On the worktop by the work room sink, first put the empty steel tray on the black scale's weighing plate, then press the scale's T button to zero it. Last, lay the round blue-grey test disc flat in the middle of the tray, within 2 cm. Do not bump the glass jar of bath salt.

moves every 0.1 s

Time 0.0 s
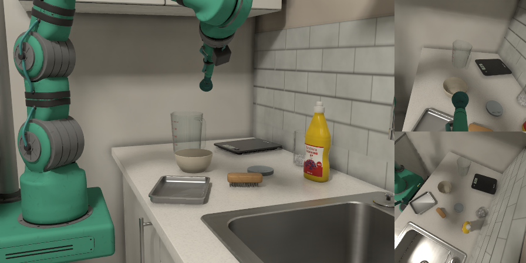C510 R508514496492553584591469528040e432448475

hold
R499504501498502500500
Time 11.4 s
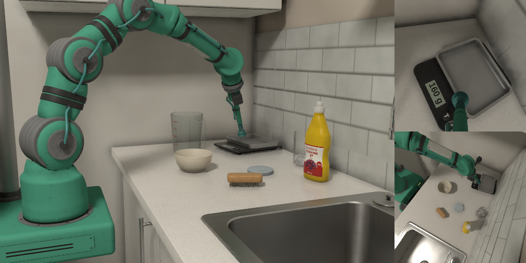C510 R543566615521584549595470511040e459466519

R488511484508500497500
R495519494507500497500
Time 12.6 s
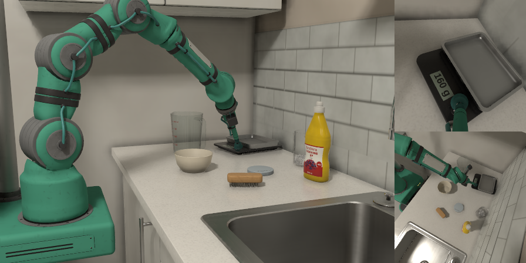C510 R541577614526576559593463507040e457468516

R493476469501502500500
R496474459501504500500
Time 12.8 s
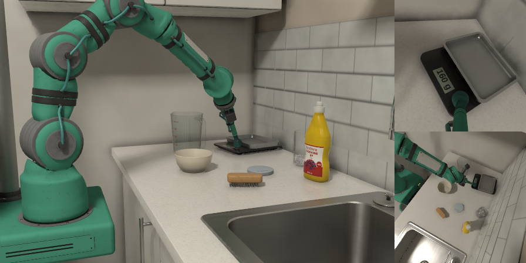C510 R539574610526576559593463506040e453465511

R502482451501507500500
R508492447500509500500
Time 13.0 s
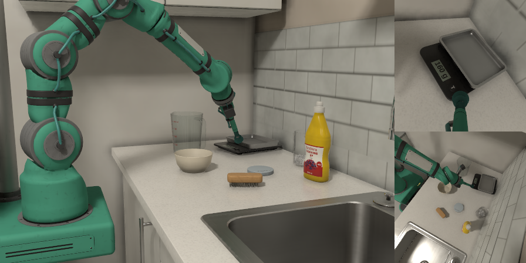C510 R539568597530575559593463500040e449461505

R510497445497509502500
R510497447494509504500
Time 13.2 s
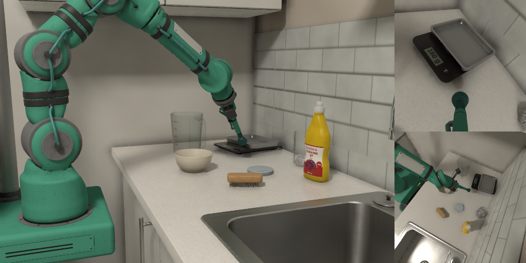C510 R542567585533576556593464494040e446459500

R510498453492508505500
R508499458490507507500
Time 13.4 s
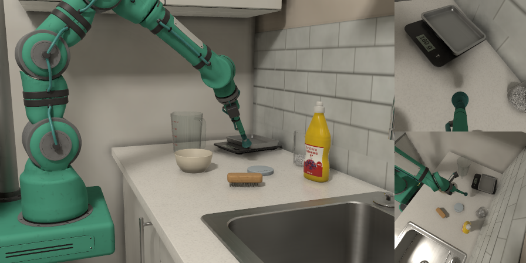C510 R544567577534579551594466491040e445457498

R508498461488507509500
R508498462486507510500
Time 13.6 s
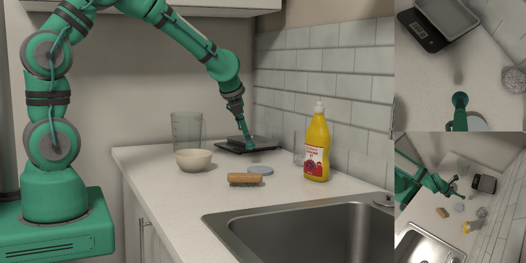C510 R546567566531586541595472488040e446455497

R507498464486506511500
R507499466486506512500
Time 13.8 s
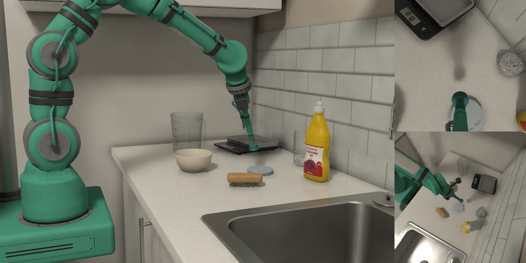C510 R548566558525592531597478486040e449455498

R506499471488505510500
R504499479491503507500
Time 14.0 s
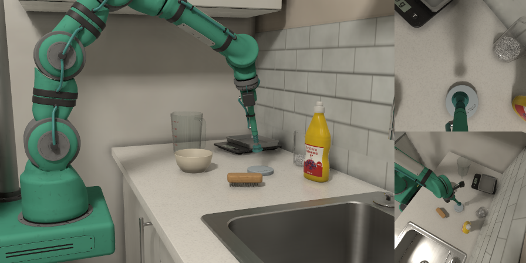C510 R549566553520595523597483484040e453456499

R502498488494502504500
R500499495
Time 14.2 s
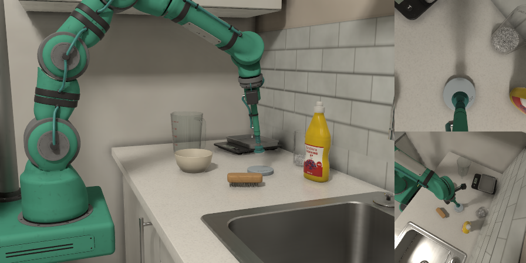C510 R550566548516597517598487483040e455457500

hold
hold
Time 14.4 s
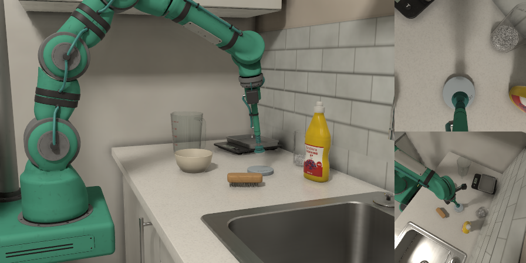C510 R550566548516597516598487483040e455457500

R500499500
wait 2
R499498499
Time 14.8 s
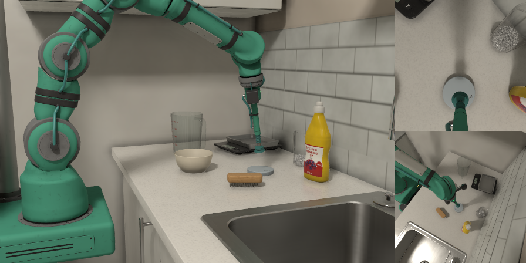C510 R550566548516597516598487483040e455457500

hold
R499499499
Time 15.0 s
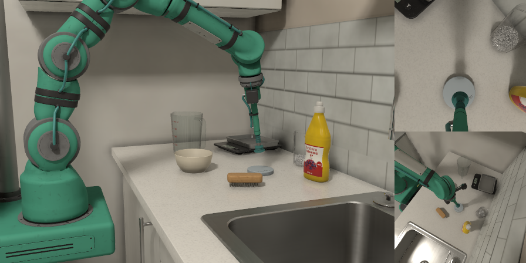C510 R550566548516597516598487483040e455457500

hold
hold
R501508501
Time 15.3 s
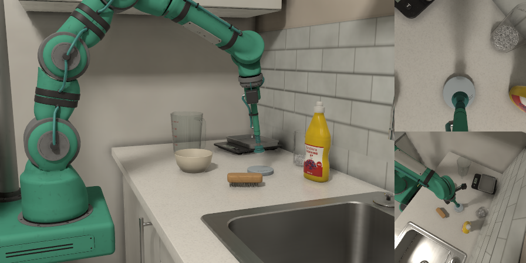C510 R550566548516597516598487483040e455457500

R502518503500500501500
R503525504
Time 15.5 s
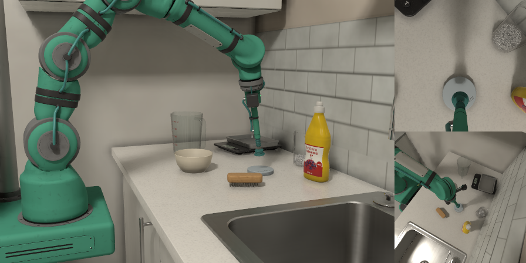C510 R550570549515598516598488483040e457458501

R504526504
R503521503
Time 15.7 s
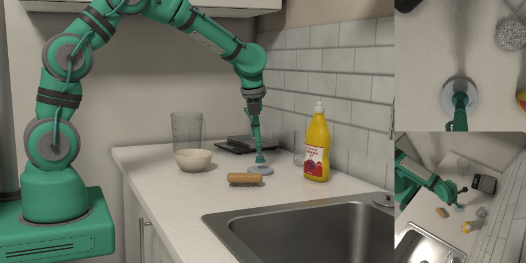C510 R551576550515598516598488483040e460460502

R502515502
R501510501
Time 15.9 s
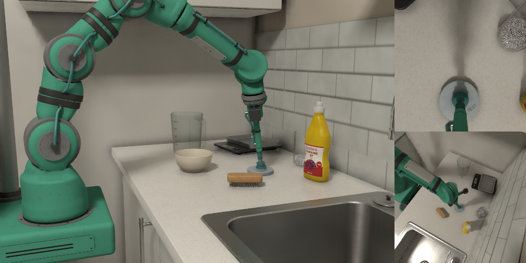C510 R552579550514598516598488483040e462462503

R501508501
R500505500
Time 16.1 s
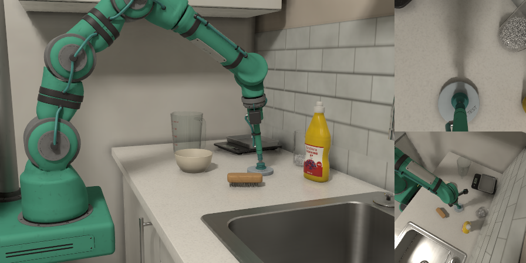C510 R552581551515598516598488483040e463462504

hold
hold
